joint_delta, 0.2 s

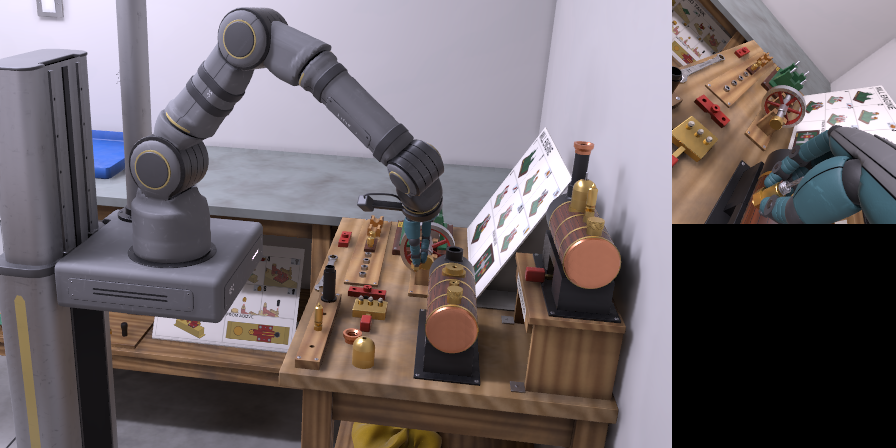R joints 10 29 -7 98 48 68 -124, 480 0 159, 5 5 -100, 13 99 5, 5, tips 13 30 105, 20 49 106, 5 46 106. Torso joints 583. Base. Camera 505 -1173 636, -13 93 -34, 99 15 4

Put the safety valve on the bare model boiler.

R484601528278469612537495t501507498i499496499m500496499 B500500500
